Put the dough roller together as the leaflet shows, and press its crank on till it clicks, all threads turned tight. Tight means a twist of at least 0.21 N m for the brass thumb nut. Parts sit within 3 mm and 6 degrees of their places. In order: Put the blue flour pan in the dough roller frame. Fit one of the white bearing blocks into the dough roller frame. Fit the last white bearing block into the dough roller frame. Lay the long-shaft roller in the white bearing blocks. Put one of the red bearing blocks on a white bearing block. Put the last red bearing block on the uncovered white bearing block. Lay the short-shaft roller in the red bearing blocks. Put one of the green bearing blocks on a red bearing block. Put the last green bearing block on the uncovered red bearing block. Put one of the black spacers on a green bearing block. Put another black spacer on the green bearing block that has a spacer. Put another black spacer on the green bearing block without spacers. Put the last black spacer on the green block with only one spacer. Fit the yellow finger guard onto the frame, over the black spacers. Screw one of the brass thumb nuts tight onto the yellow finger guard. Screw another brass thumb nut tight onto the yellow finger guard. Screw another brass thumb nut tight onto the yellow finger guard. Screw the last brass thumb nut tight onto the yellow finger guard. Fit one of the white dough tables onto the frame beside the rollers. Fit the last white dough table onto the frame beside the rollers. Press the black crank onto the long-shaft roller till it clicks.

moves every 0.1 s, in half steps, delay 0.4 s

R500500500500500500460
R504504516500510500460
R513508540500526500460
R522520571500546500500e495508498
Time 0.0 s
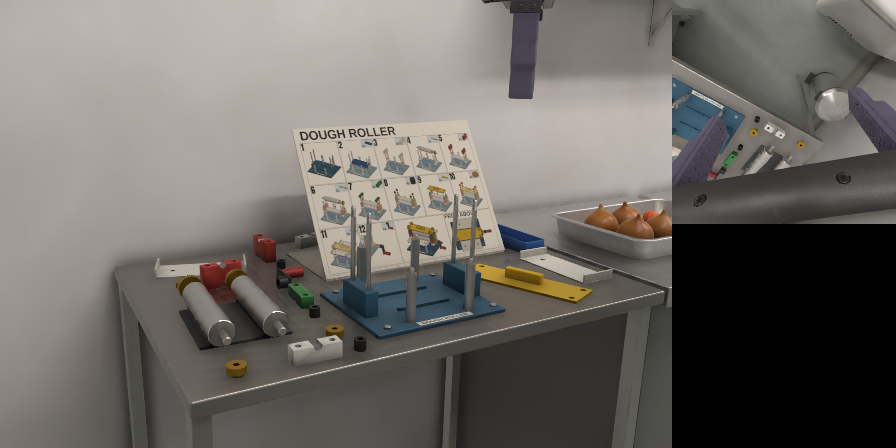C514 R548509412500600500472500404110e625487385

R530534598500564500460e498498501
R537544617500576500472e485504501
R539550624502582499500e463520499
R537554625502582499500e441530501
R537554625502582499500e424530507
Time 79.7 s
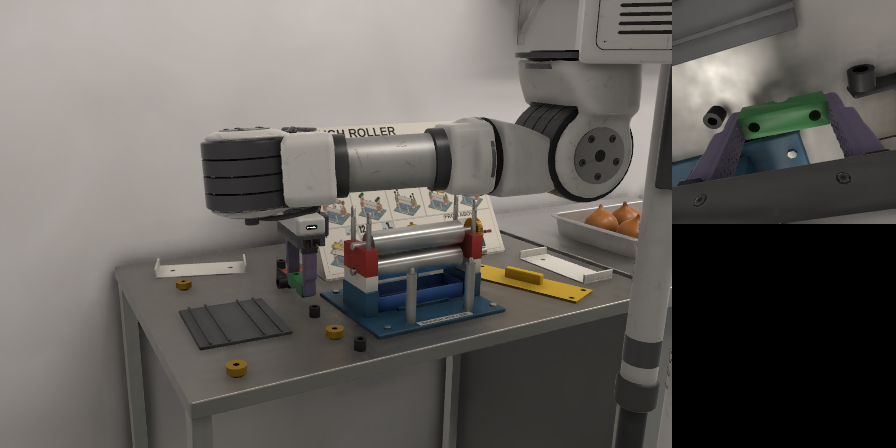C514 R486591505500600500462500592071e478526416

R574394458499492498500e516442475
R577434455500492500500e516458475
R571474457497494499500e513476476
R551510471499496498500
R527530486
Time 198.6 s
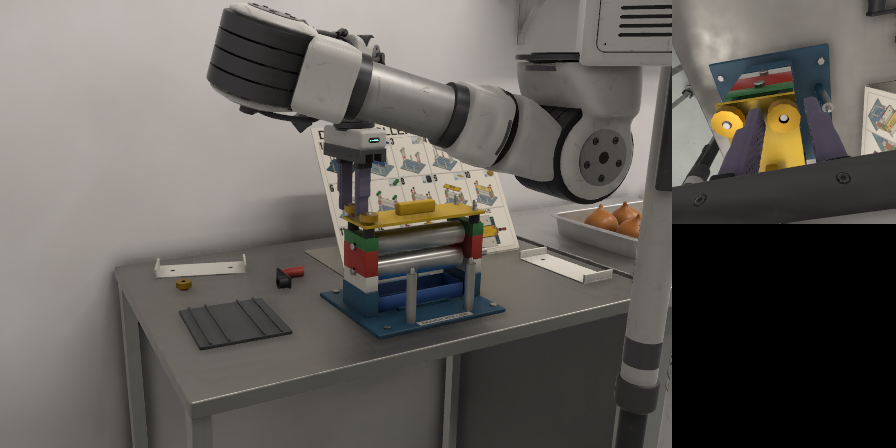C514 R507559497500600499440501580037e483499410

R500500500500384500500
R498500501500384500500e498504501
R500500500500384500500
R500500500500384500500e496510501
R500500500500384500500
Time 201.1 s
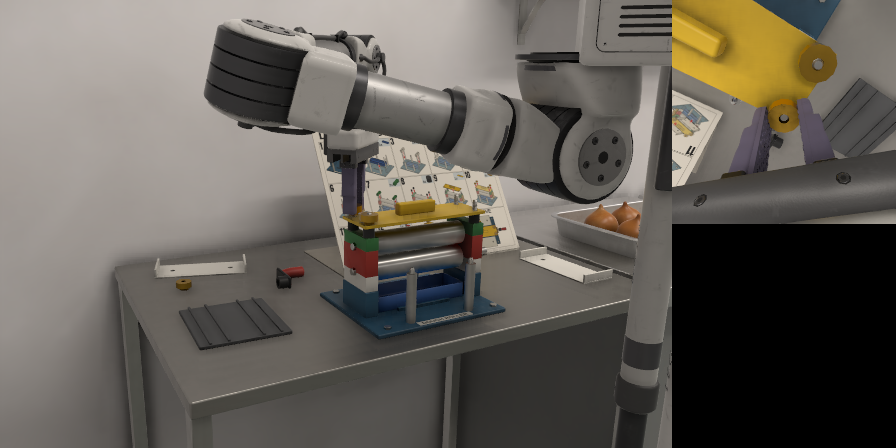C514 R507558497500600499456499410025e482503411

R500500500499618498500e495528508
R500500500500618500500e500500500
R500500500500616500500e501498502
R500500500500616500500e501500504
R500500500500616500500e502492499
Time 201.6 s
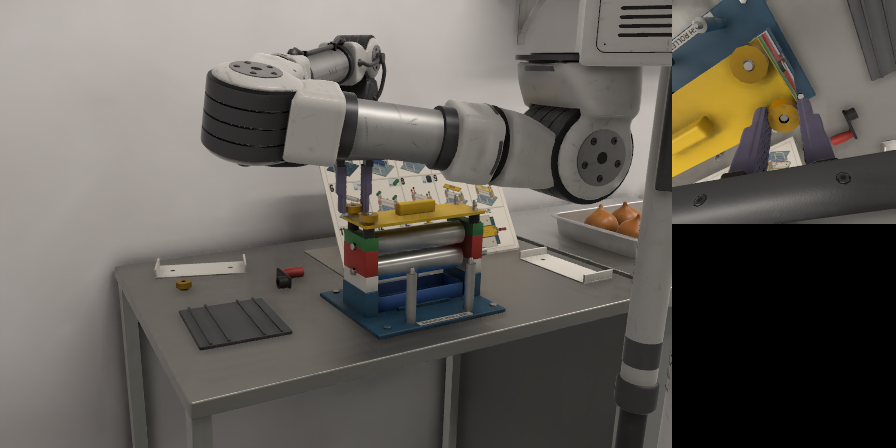C514 R507558497500600500400500493025e480513412

R500500500500616500500e501500502
R500500500500616500500e499510503
R500500500498616501500e500494500
R500500500498616501500e499498503
R500500500500616500500e501502502
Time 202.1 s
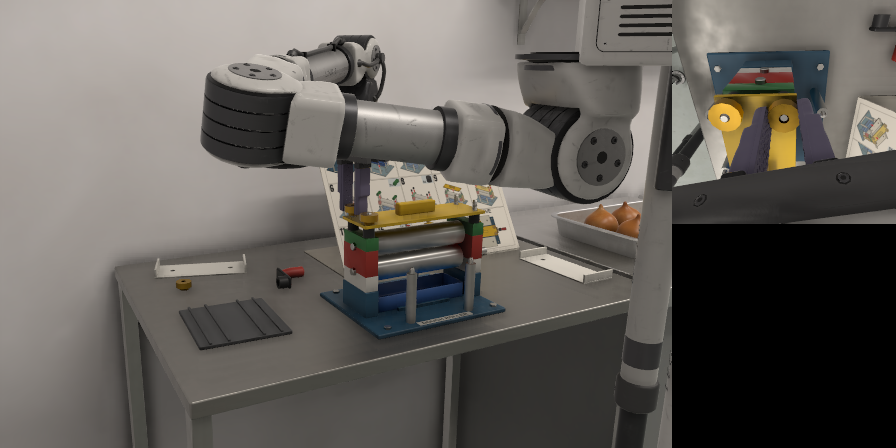C514 R507559497500600500445500583025e480513412

R500500500499618498500e503490501
R500500500498618501500
R500498500500616500500e500500500
R500498500500616500500e503490501
R500498500500616500500e501498502
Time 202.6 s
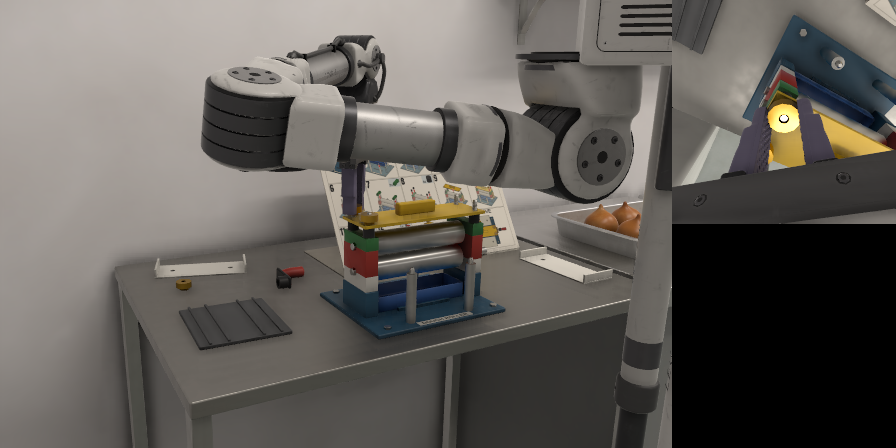C514 R507559497500600500545500589025e480514412

R500498500500608500500
R500498500500570500500
hold
hold
R500498500498500501500
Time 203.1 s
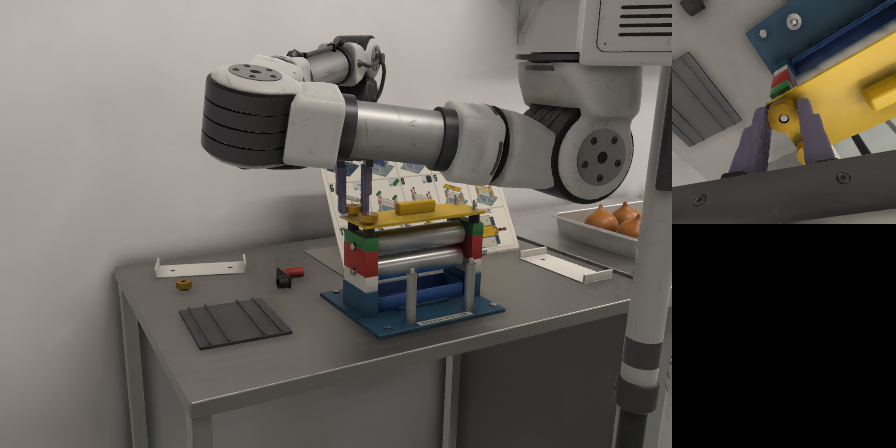C514 R507559497500600500600500506025e480513412

hold
R500498500500500500500
R500498500500500500512
R500498500500498500500
R500498500500494500500
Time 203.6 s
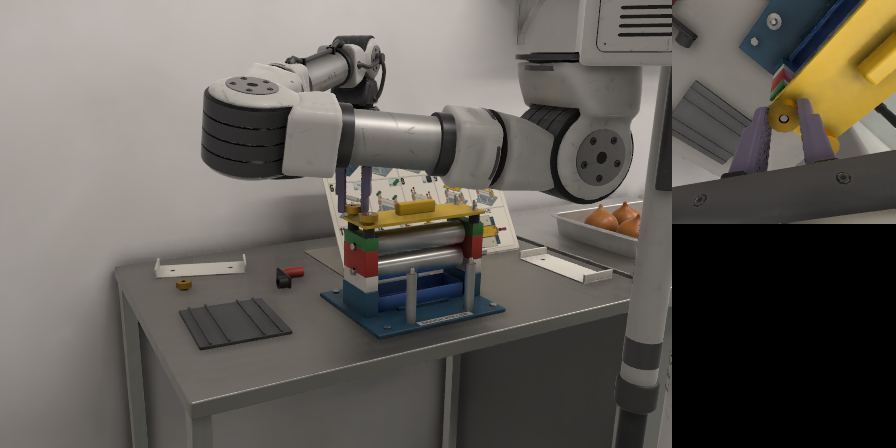C514 R507559497500600499599500485025e479516413

R500500500500492500500
R500502500500486500500e502490499
R500502500500450500500
R500502500500410500500e505470490
R499500498500388500500
R500500500500384500500e508462493
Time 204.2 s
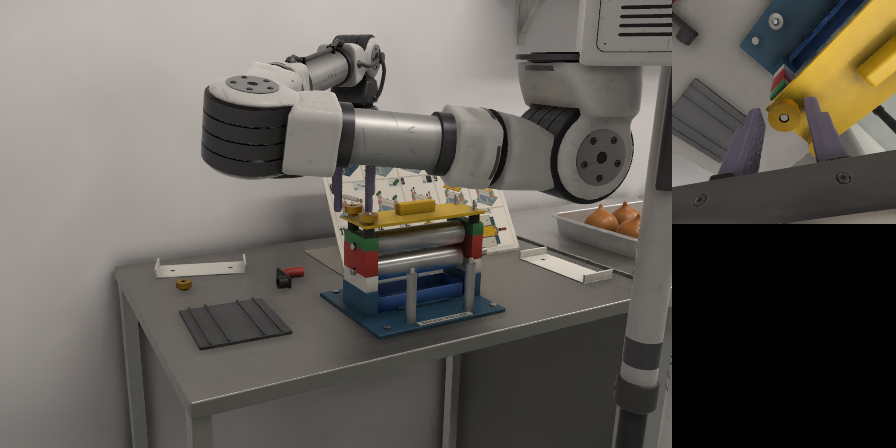C514 R507558497500600500599500488037e479516413

R500500500500384500500
R500500500500384500500e511460494
R500500500501384502500
R500500500501384502500e512456493
R500500500500386500500
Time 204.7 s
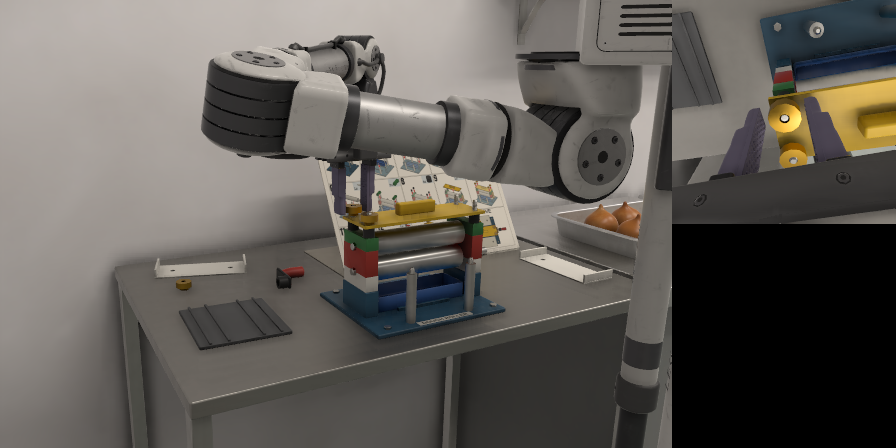C514 R507559497500600499580500560037e481509412

R500498500500386500500e514458497
R500500500500384500500e506484498
R500500500500384500500
R500500500500384500500e498504501
R500500500501384502500e498504501
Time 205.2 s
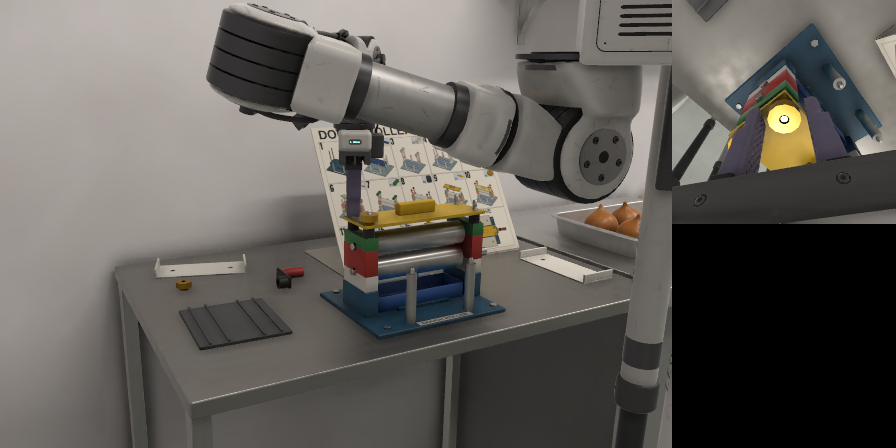C514 R507559497500600499489501599037e484499410

R501500502501384502500
R500500500500384500500e500500500
R500498500500384500500e499502496
R500500500500384500500e496512500
R500500500500384500500
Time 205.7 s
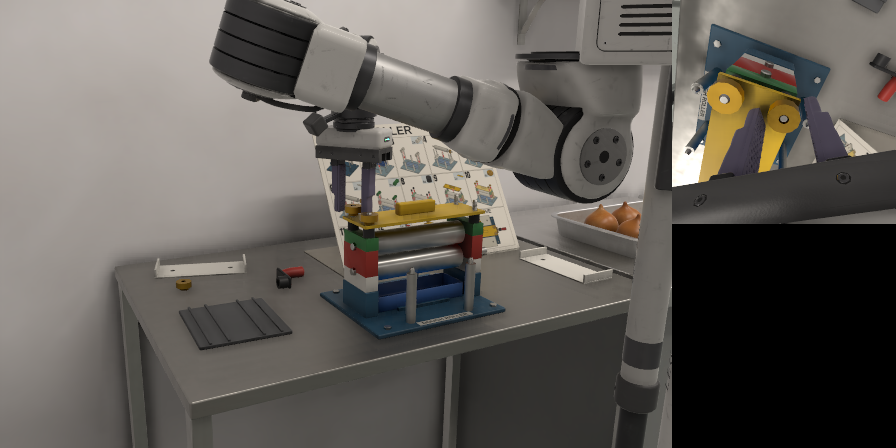C514 R507559497500600499408500540037e484496410

R500500500500386500500e497506499
R500500500501384502500
R500500500500384500500e500502500
R500500500500384500500e500502500
R500500500500384500500e500500500
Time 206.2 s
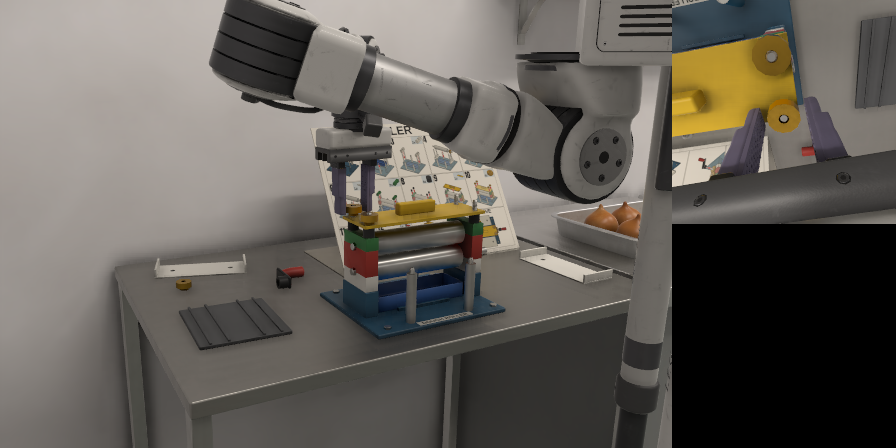C514 R507559497500600499420500440037e484496410

R500500500501384502500e500498500
R500500500501392502500
R500500500500432500500
R500500500500474500500
hold
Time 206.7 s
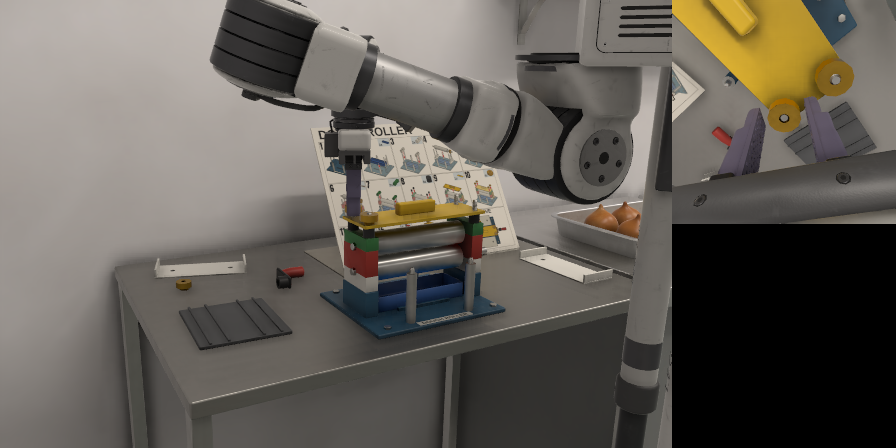C514 R507559497500600499511499401037e485496410

hold
R500500500502502499463
R500500500502506499500
R500500500500508500500
R500500500498514501500
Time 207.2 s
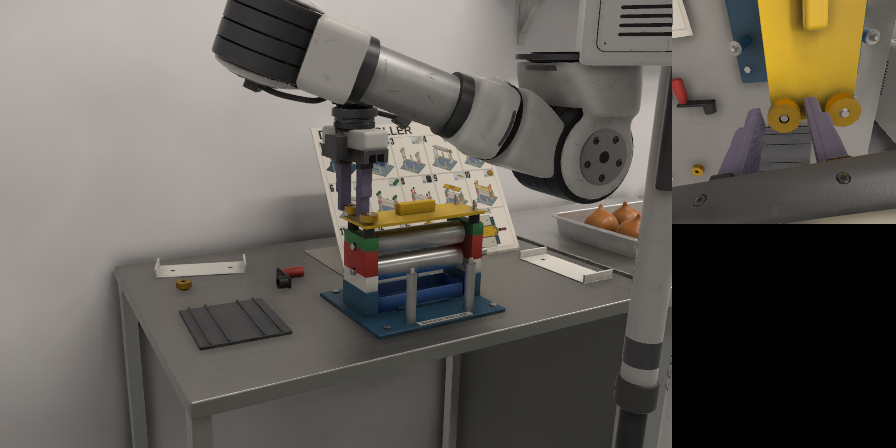C514 R507559497500600499559499419037e485494410

R500500500500550500500
R500500500500590500500
R500500500499612498500e486544507
R500500500499616498500
R500500500500616500500e489540504
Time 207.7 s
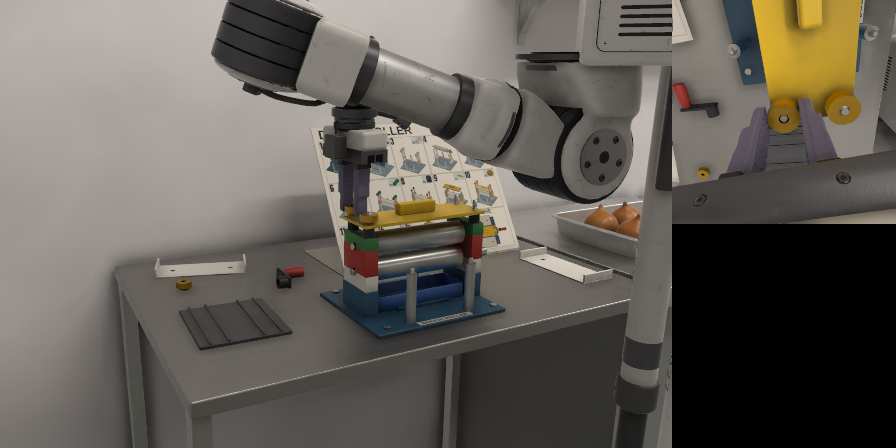C514 R507559497500600499554500416026e485495410

R500500500500616500500
R500500500500616500500e492534507
R500500500500616500500
R500500500500616500500
R500500500500616500500e496524508
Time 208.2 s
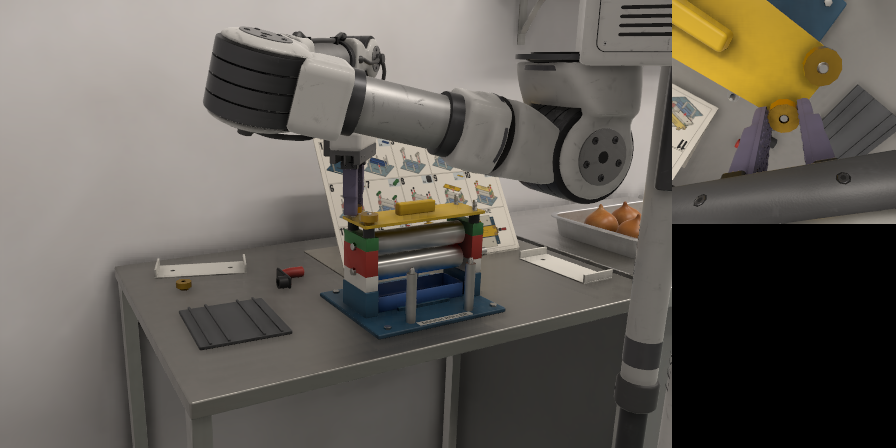C514 R507559497500600500464499407025e482505411

R500500500500616500500e502492499
R500500500500616500500e502492499
R500500500498616501500e498502501
R500500500498616501500e501492502
R500498500500616500500
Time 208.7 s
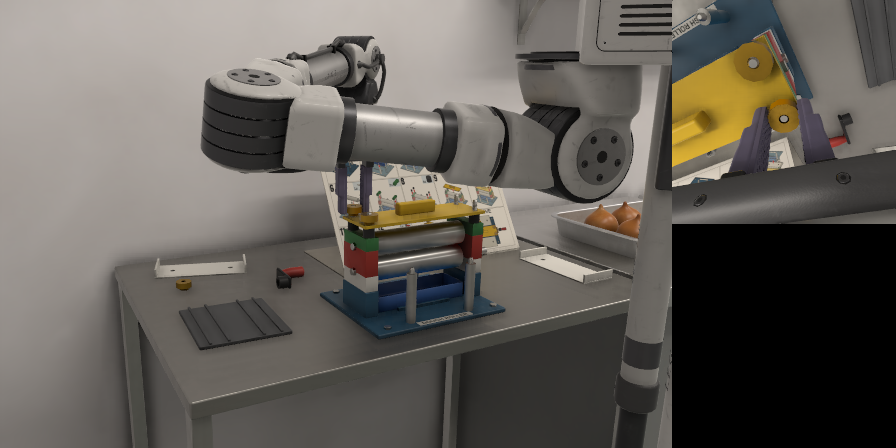C514 R507559497500600500401500485025e480514412

R500498500500614500500e499508503
R500498500500616500500e502490499
R500498500500616500500e502492499
R500498500500616500500e500508504
R500498500498616501500e500494500
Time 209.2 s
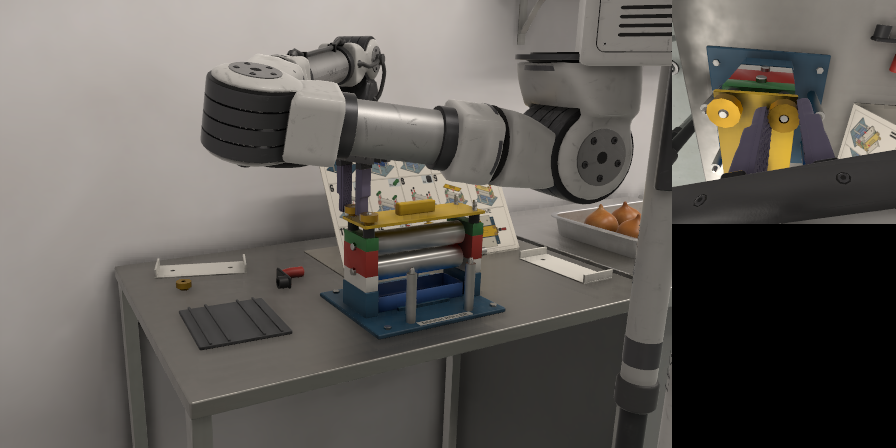C514 R507559497500600500437500578025e480514412

R500498500498616501500e499498503
R500498500498616501500e499502503
R500498500497616499500e500490500
R500498500497616499500e499498503
R500498500500616500500e498516505
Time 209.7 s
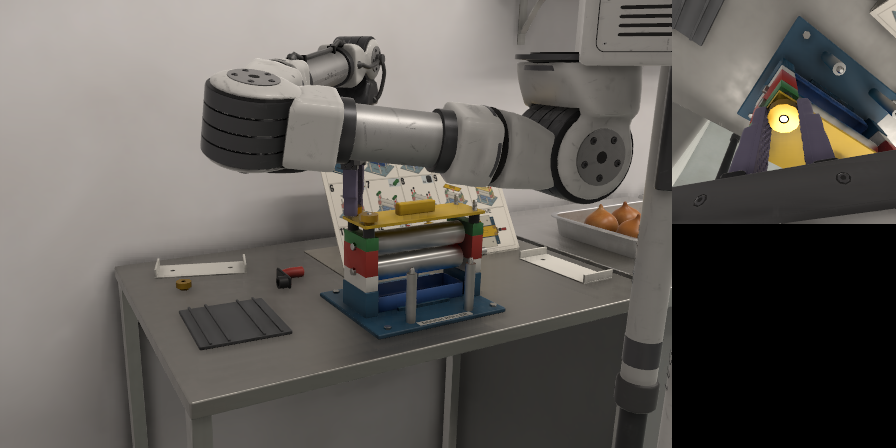C514 R507559497500600500536500593025e480514412

R500498500500608500500
R500498500500570500500
hold
hold
R500498500500500500500
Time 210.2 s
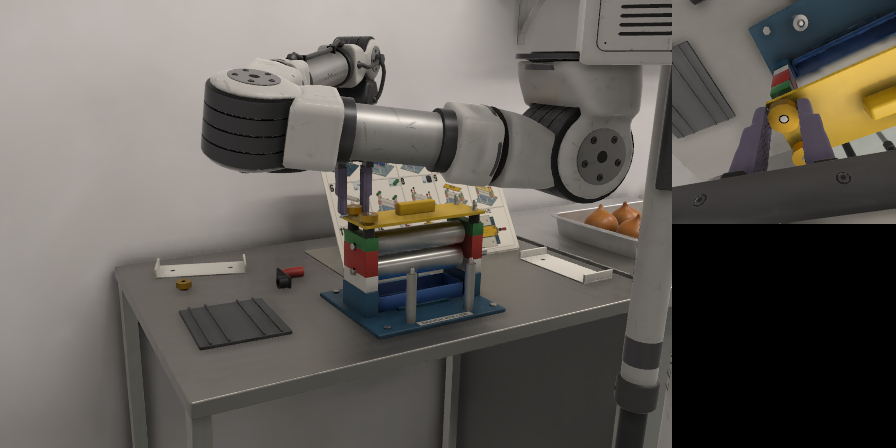C514 R507559497500600499599500516025e479515413

R500498500500500500512
R500498500500496500500
R500498500500494500500
R500500500500494500500
R500502500500486500500e502490499
R500502500500448500500
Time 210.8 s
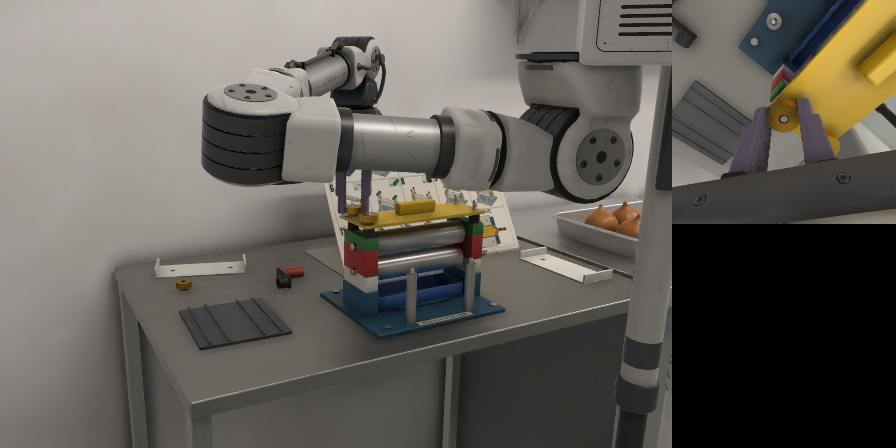C514 R507559497500600499599500485025e479518414

R499500498500410500500e505470492
R500500500500390500500
R500500500500384500500e507466495
R500500500500384500500
R500500500500384500500e510458492
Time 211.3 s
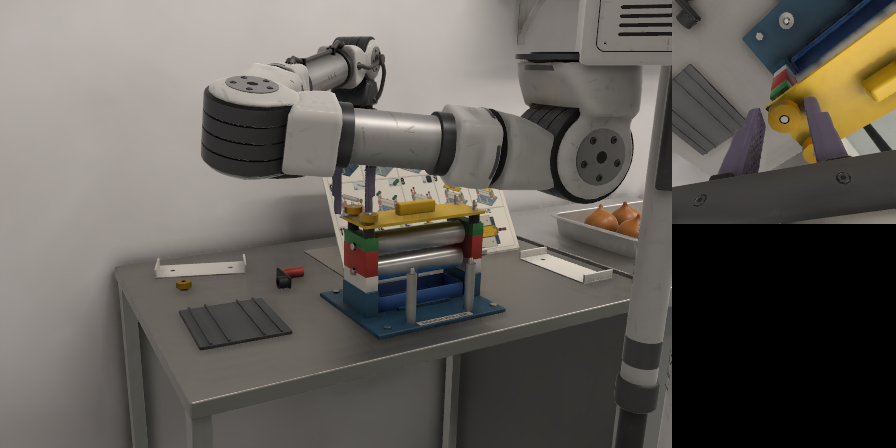C514 R507559497500600499599500512037e479516413

R500500500501384502500
R500498500501384502500e511460494
R502500499500384500500e511462494
R500500500500384500500
R500500500500384500500e514458497
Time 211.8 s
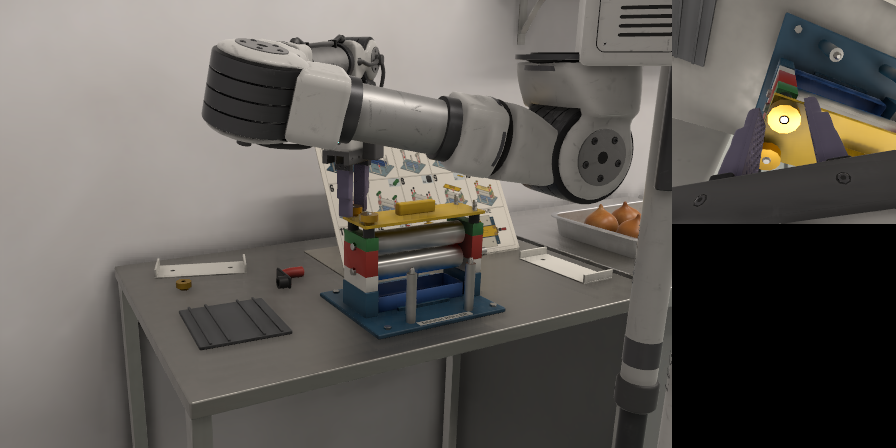C514 R507559497500600499540501592037e481507411

R500500500500384500500e506484498
R500500500501384502500
R500500500501386502500e499502498
R500498500500386500500e499502498
R500500500502384499500e502498499
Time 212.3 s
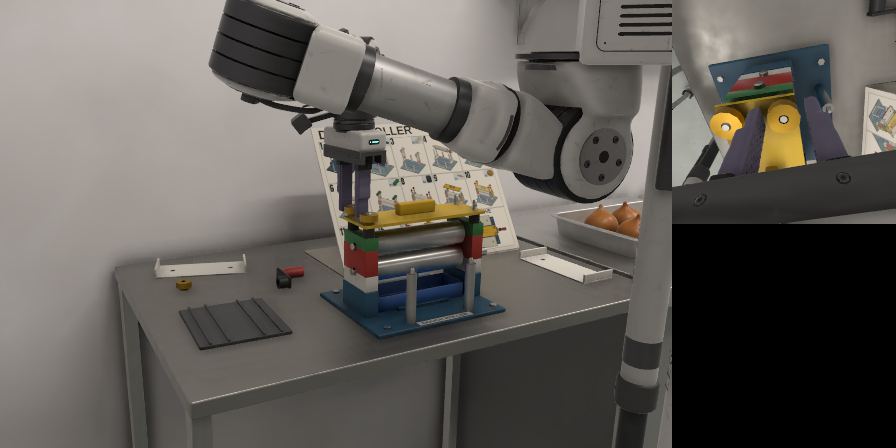C514 R507559497500600499440501580037e484497410

R498500501500384500500e498504501
R500500500500384500500
R501500502500384500500e498504501
R500500500500384500500
R500500500500384500500e496512501
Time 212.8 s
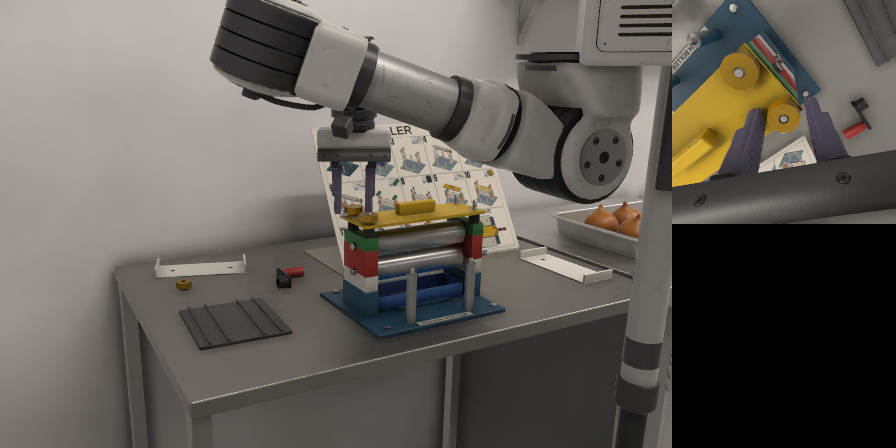C514 R507559496500600499401500488037e485496410

R500500500500384500500
R500500500500384500500e498504501
R500500500501384502500e500500500
R500500500501384502500
R500500500500392500500e500500500
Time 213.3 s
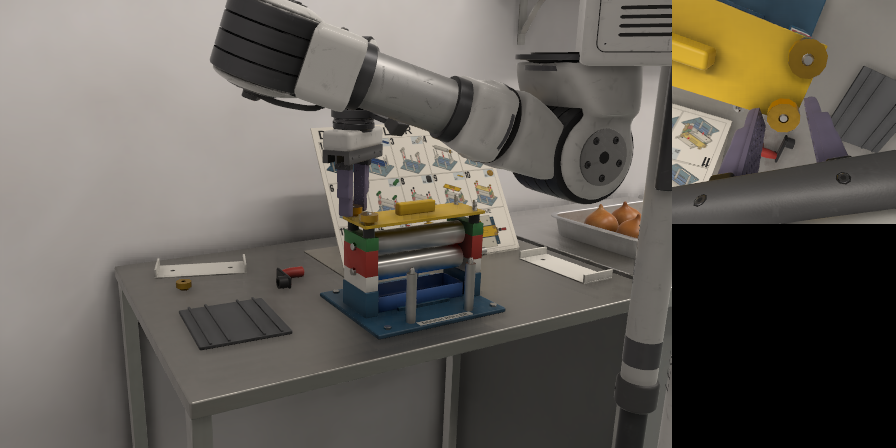C514 R507559497500600499460499408037e485496410

R500498500500432500500e494514502
R500500500500474500500
hold
hold
R500500500500504500463
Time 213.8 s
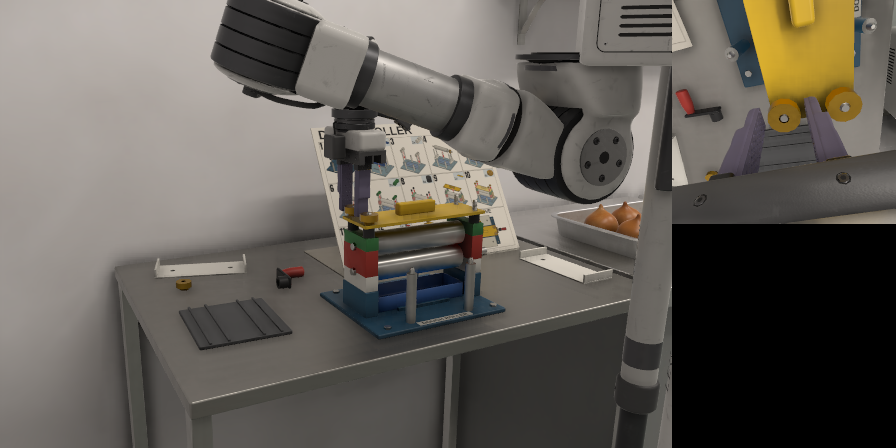C514 R507559497500600499555499417037e485495410

R500500500500506500500
R500500500500508500500
R500500500500514500500
R500500500500550500500
R500500500500590500500
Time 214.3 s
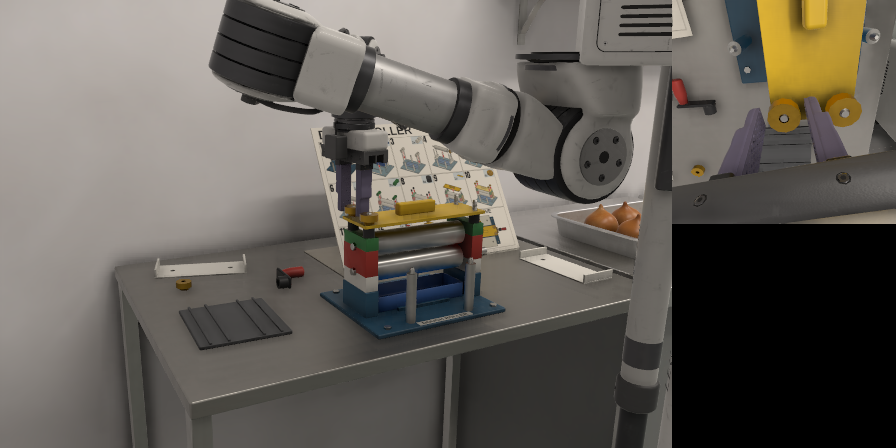C514 R507559497500600499558499419037e484497410

R500500500499612498500e488538502
R500500500499616498500
R500500500500616500500
R500500500500616500500e491538505
R500500500499616498500
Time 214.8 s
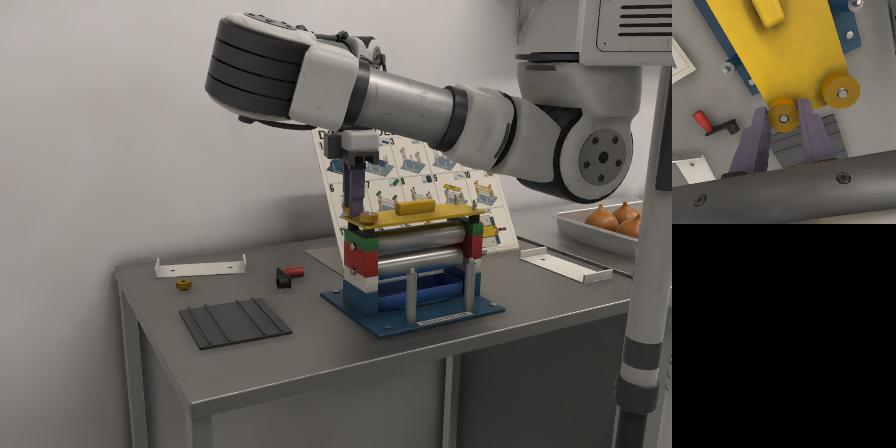C514 R507559497499600499516499401025e483501411

R500500500499616498500
R500500500500616500500e496524506
R500500500500616500500e502490499
R500500500500616500500e501492497
R499500498500616500500
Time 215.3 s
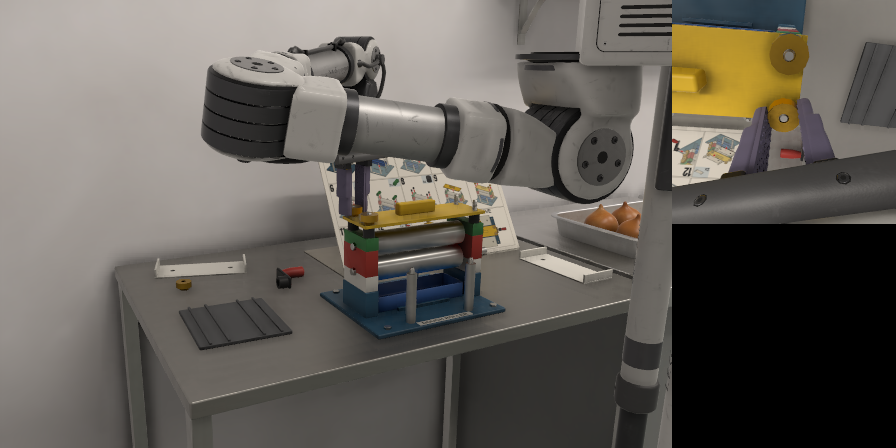C514 R507559497500600499422500437025e480512412

R499500498500616500500e502496499
R499500498500616500500e503488497
R500500500500616500500e499502498
R500500500500618500500e501496502
R500500500500618500500e501496502
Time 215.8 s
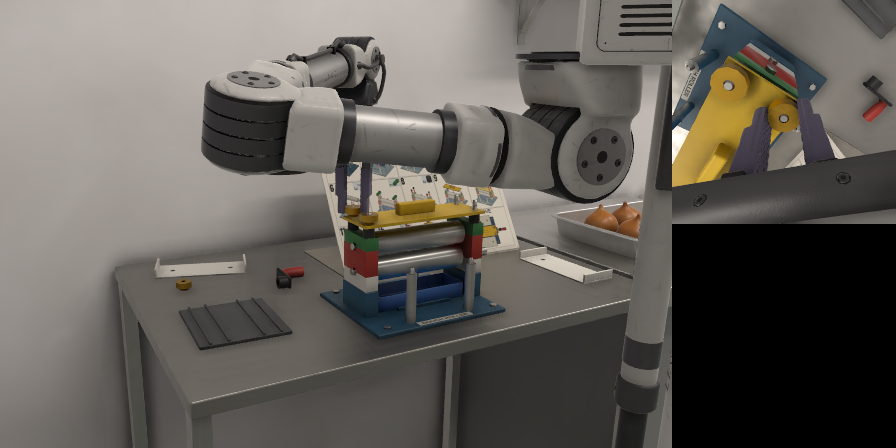C514 R507559497500600500407500536025e480515413

R499500498500616500500
R500500500500616500500e502494499
R500500500498616501500e501486497
R500500500498616501500e499502503
R498498501498616501500e500494500
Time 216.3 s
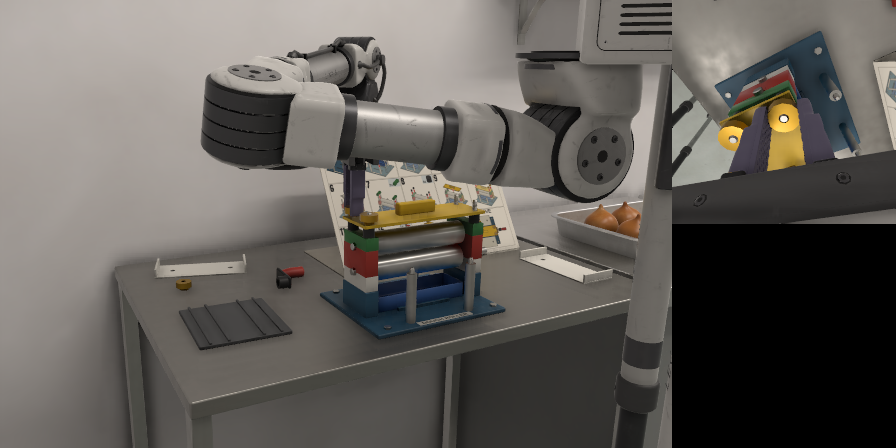C514 R508559497500600500486500599025e480513412

R500498500499616498500e501496502
R500498500500616500500e498514507
R500498500500616500500e496526506
R500498500500608500500
R500498500500570500500
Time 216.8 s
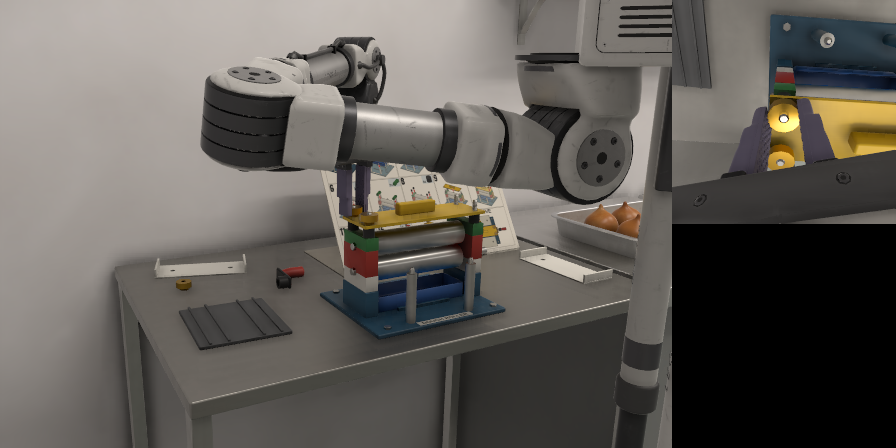C514 R507559497500600500578500562025e480514412

R500498500500528500500
hold
hold
hold
hold
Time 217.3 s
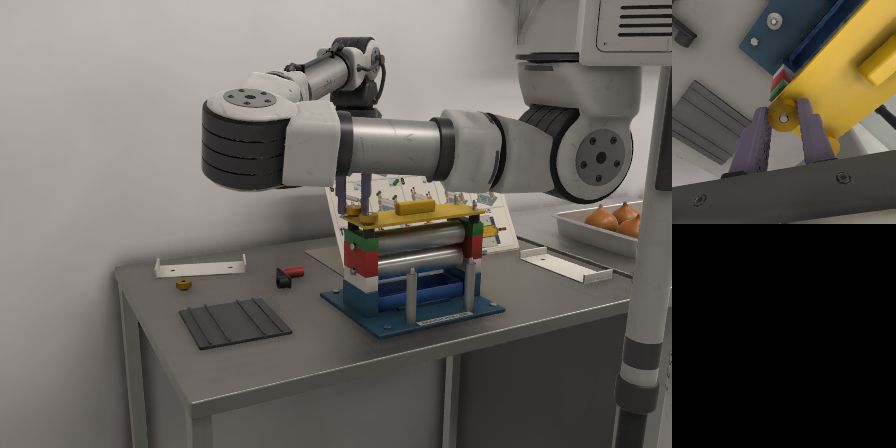C514 R507559497500600500599500484025e479519413

hold
hold
R500496500
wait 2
R500496500500498500512
R500496500500494500500
R500498500500492500500
R500498500500486500500
R500498500500450500500e503478497
R500500500500410500500
R500500500500388500500e506464493
R500500500500384500500
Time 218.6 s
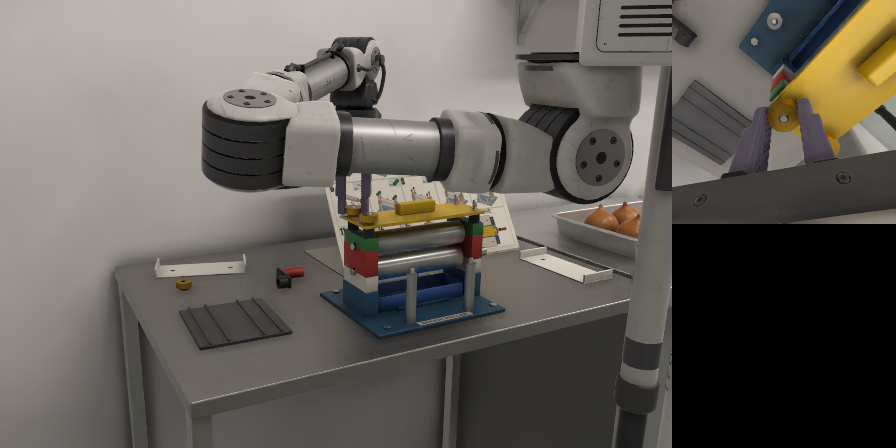C514 R507559497500600500599500487025e479519414

R500500500500384500500e506466493
R500500500500384500500
R500500500500384500500e509462495
R500500500500384500500
R500500500500384500500e512456493
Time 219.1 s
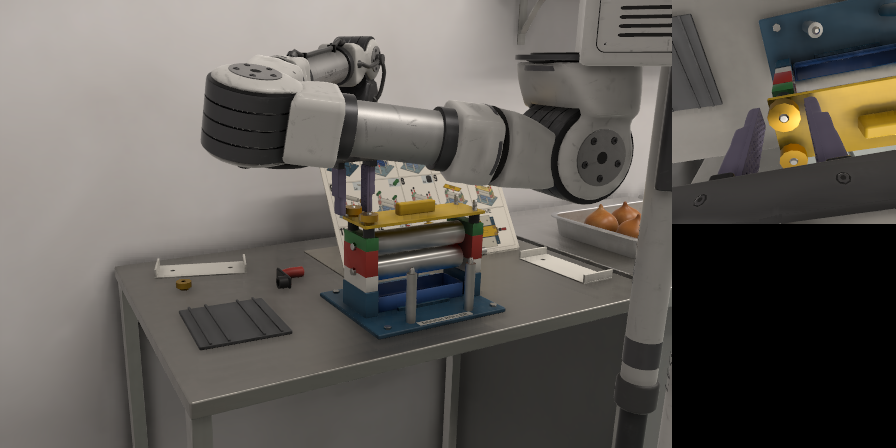C514 R507559497500600499581500558037e480512412

R500500500500384500500
R500500500500384500500e514456497
R500500500501384502500
R500500500500386500500e506484500
R502500499500386500500e502494499
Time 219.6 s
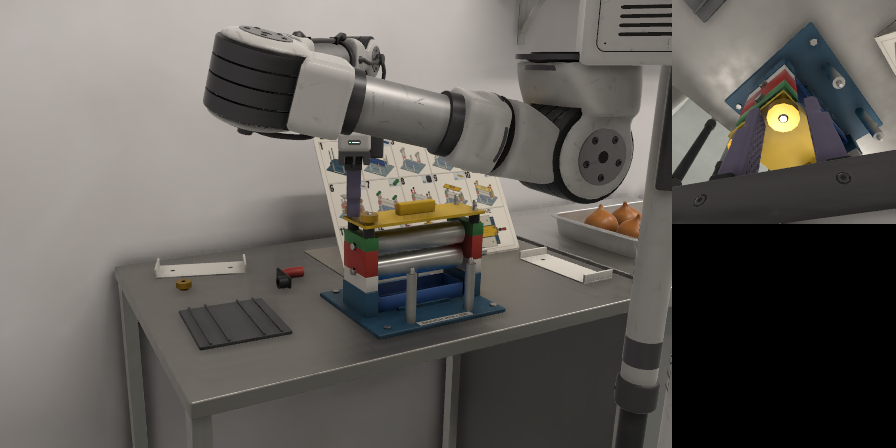C514 R507559497500600499490501600037e482503411

R500500500500384500500e496510501
R500500500500384500500
R500500500500384500500e498506501
R500498500500384500500e500500500
R500500500500384500500e502496499
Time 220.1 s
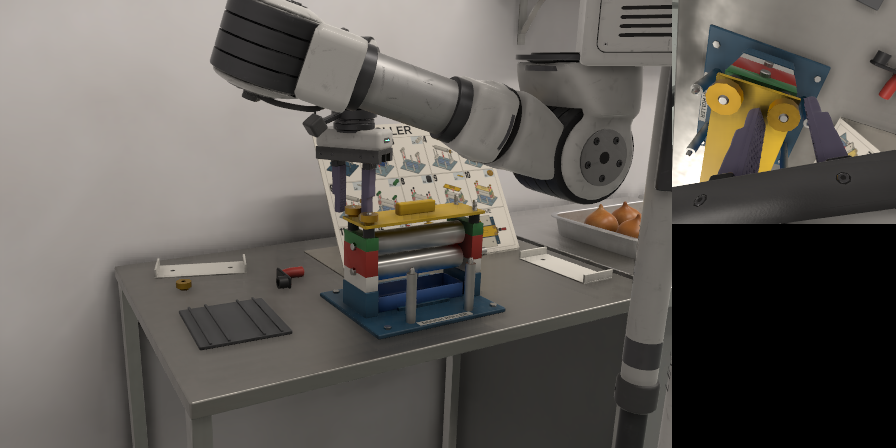C514 R507559497500600499409500542037e485496410

R500500500501384502500e500500500
R500500500501384502500
R500500500500384500500e498504501
R500500500500384500500
R500500500500384500500e498504501
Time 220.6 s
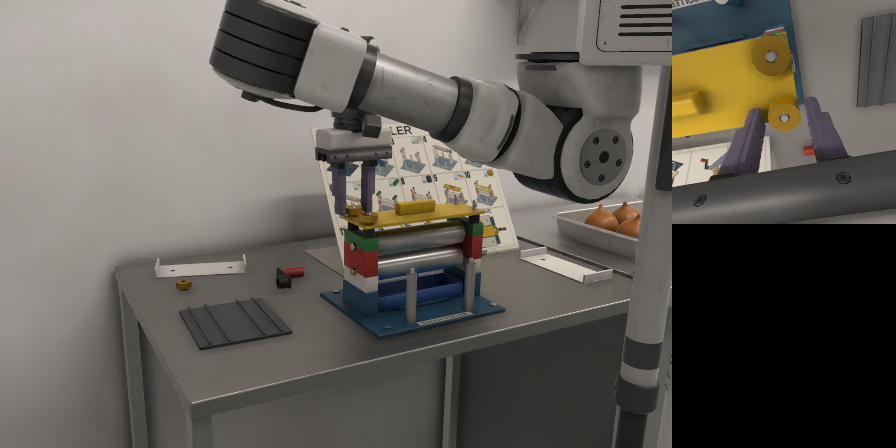C514 R507559497500600499419500442037e485496410

R500500500500384500500e499502498
R500500500502392499500
R500500500500432500500
R500500500500474500500
hold
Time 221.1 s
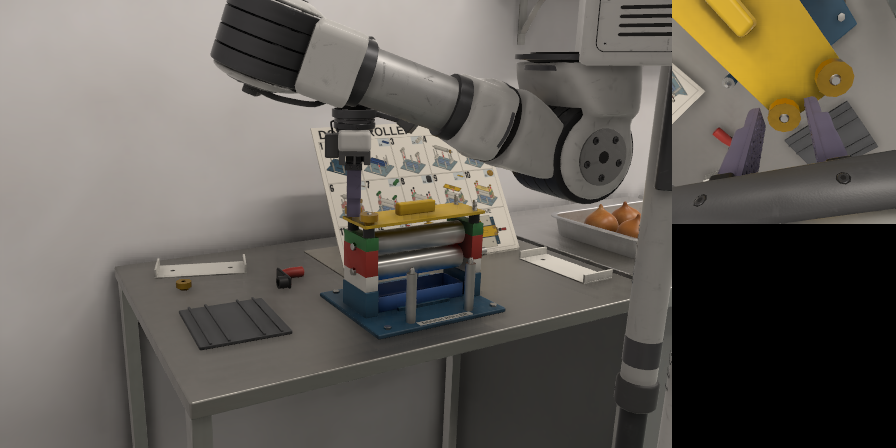C514 R507559497500600499510499401037e485495410

R500500500
hold
hold
hold
R500502500
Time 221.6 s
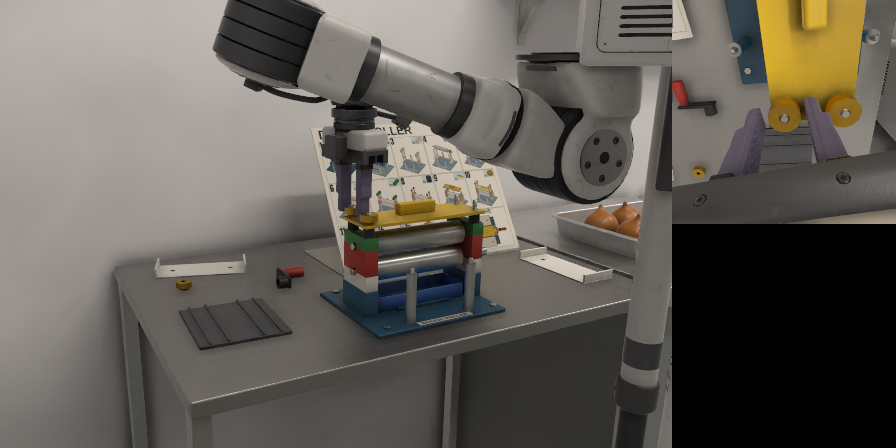C514 R507559497500600499558499419037e485494410

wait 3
R500500500500502500463
R500500500500506500500
R500500500500508500500
R500500500500514500500
R500500500500548500500
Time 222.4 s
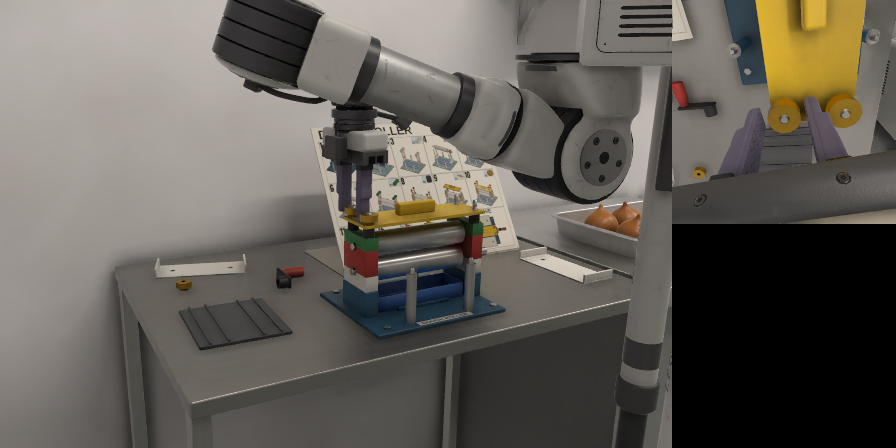C514 R507559497500600499558499418037e485494410

R500500500500584500500
R500500500500604500500e487538505
R500500500500610500500
R500500500500610500500e491532503
R500500500500610500500
